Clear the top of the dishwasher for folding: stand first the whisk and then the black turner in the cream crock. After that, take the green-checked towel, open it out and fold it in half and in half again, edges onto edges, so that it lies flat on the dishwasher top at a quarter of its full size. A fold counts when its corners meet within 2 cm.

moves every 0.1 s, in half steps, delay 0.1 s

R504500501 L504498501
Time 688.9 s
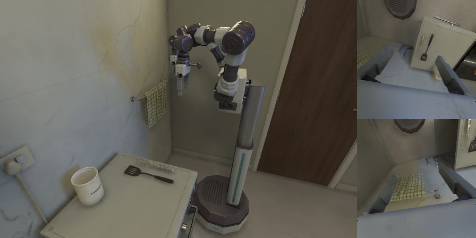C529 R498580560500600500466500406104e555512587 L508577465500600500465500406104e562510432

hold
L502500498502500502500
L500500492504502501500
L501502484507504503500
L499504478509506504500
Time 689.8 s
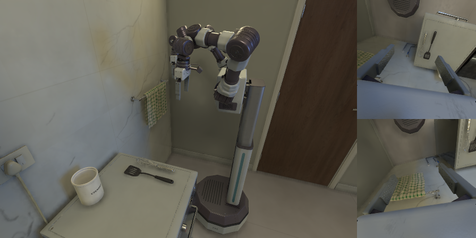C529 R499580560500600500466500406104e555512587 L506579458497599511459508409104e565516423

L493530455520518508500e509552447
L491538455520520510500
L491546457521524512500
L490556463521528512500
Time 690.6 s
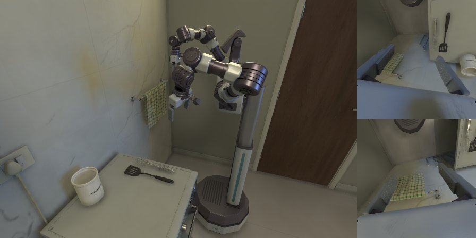C529 R499580560500600500466500406104e555512587 L501600441493590544428525436104e567545400

L481592516519546521500e457596468
L479596527517548521500e447592478
L479594539515552521500e436586489
L480590551513556524500e428580499
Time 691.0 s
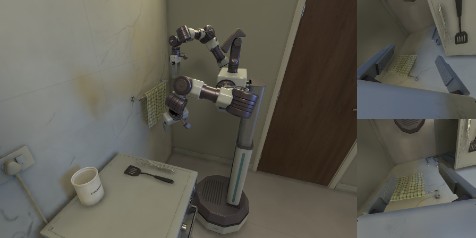C529 R499580560500600500466500406104e555512588 L496619443498581558408521467104e559565393

L480586559510560527500e422572506
L480580563508562529500e417562515
L483574565506564529500e411550524
L484566562502564530500
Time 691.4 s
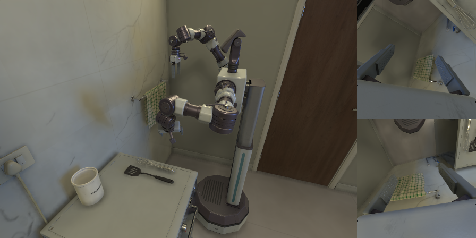C529 R498580560500600500466500406104e555512588 L491638455510576564401504511104e543580394

L484558559500566531500
L486554550498566529500e415518542
Re495502495 L486546540496566529500e420496547
L481536528492566530500e424478548
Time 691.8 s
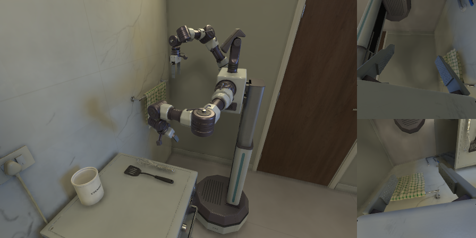C529 R498580560500600500466500406104e555512588 L487652467523579557419484556104e525587402

L481528516490564529500e431474551
L481522506487562527500e439470549
L477514497487558525500e447462550
L473506487486554523500e455458548
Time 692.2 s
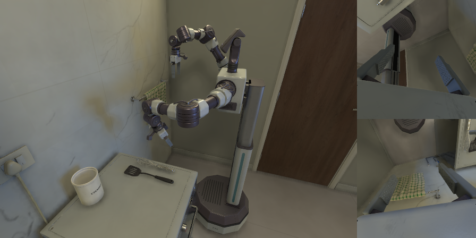C529 R498580560500600500466500406104e555512588 L482659471529588538459475588104e511581412

L471500479484550520500e461454547
L472494473483548518500e466458544
L472490471483542516500e474456540
L474486471482538514500e479456537
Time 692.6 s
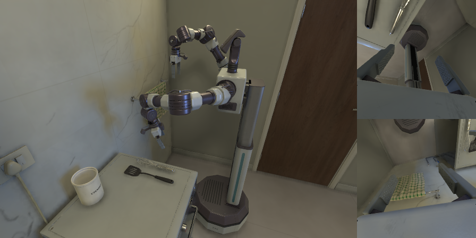C529 R498580560500600500466500406104e556512587 L475660467526595518498482598104e503572421

L475482470484532511500e484462532
L478482472488526509500e487470527
L483484475489522508500e492472522
L486484480491518506500e492480520
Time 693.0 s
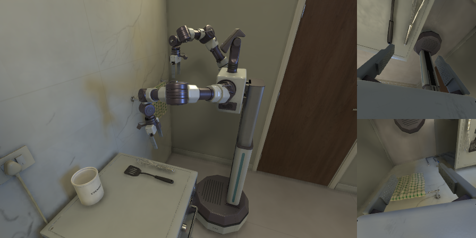C529 R499580560500600500466500406104e555512588 L469657461520598502523494597104e500564427

L491486488493512504500e493482518
L496492493495506503500
hold
hold
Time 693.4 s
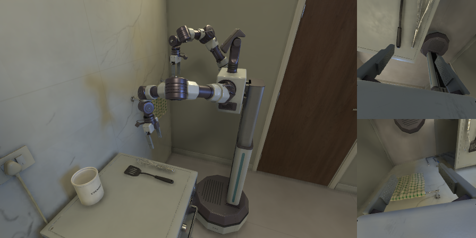C529 R498580560500600500466500406104e556512587 L466654457517598495532500595104e500560429

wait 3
L507496503
hold
L505496503
hold
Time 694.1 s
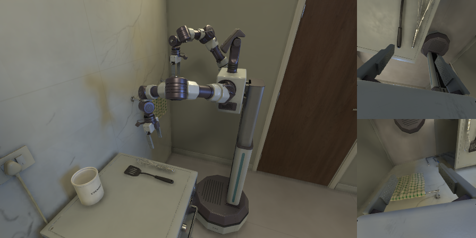C529 R498580560500600500466500406104e556512587 L467654457516599494533500595104e500560429

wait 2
R504504501 L504504501
R504516501e497518495 L504514501e495518505
R504530501e498534492 L502528502e497534505
R504542501e497546495 L502540502e497544505
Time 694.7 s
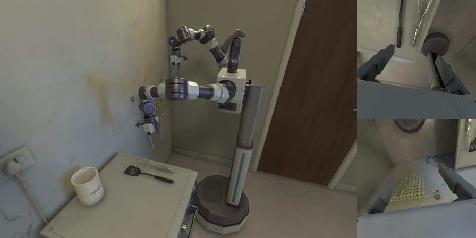C529 R498581560500600500465500406104e555513588 L467656457516598494533500595104e500561429

R502550502e490550502 L502550502e495548505
R503550504e491548504 L502550502e495548505
R505546503e494546499 L502542502e495544505
R506540501e497544496 L504538501e497542505
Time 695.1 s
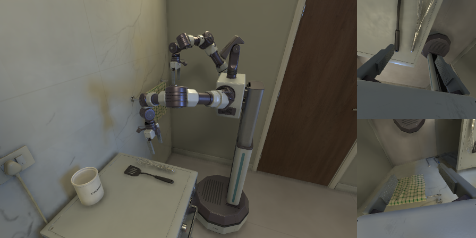C529 R498591560500600500466500406104e555523589 L467666457516598494532500595104e500571429

R506538501e497542495 L504538501e497542505
R504540501e495544495 L504540499e497544505
R504540501e495544495 L502538502e497542505
R502540502e496544493 L502538502e497542505
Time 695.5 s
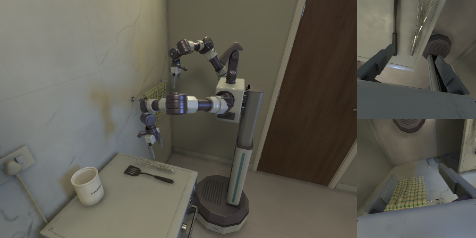C529 R499600560500600500466500406104e555532589 L467675457516599494533500595104e500580429

R502538502e496542493 L502536502e497540505
R504538501e497542495 L504536501e497540505
R506538501e497542495 L504536501e497542505
R504536501e498542492 L502534502e497540505
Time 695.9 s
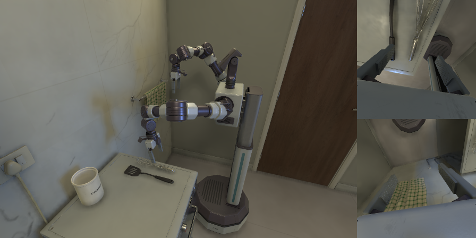C529 R498609560500600500466500406104e555541589 L467684457516598494533500595104e500589429

R504528501e501538485 L502526502e499536504
R504516501e501526485 L502514502e499522504
hold
hold
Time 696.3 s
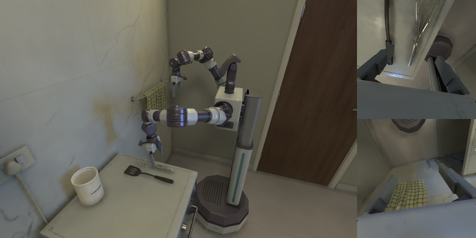C529 R498615560500600500466500406104e556548587 L467690457516599494532500595104e500596429

hold
hold
L502502500500500500460
L504516497500500500460
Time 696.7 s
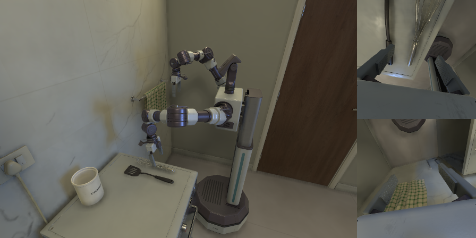C529 R499615560500600500466500406104e556548587 L467689457516599494533500595104e500595429

L507534496500502500460
L507550494500502500460
L507558494500502500461
L504550497
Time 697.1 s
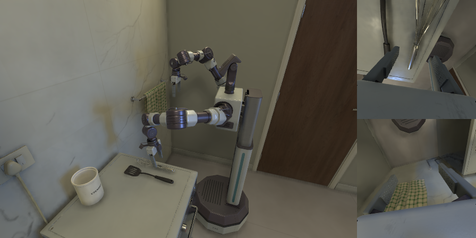C529 R499615560500600500466500406104e556548587 L467696457517598494533500594077e499599429

L504534499
L502516502
hold
hold
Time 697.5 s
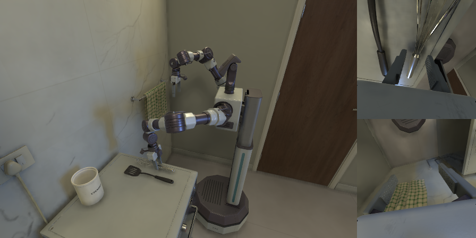C529 R498615560500600500466500406104e556548587 L468705456517598494534500594047e498603429

L504498501
hold
L502504502
L502508502
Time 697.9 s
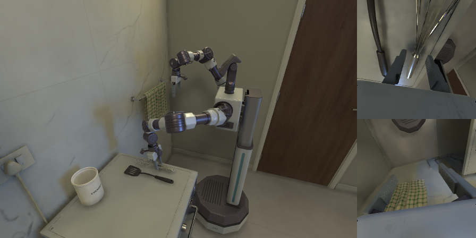C529 R499615560500600500466500406104e556548587 L468705456516598494534500594047e498603429

L502510502
L502508502
L502508502
L502510500e496516501
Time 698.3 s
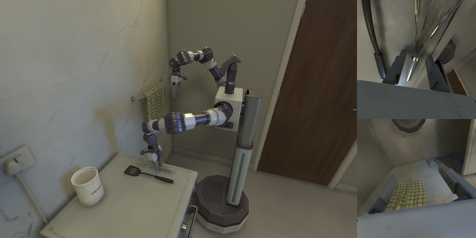C529 R499615560500600500466500406104e556548587 L468707456517598494534500594047e497605429

L504510499e496518501
L504510499e496516501
L502498502e497500505
hold
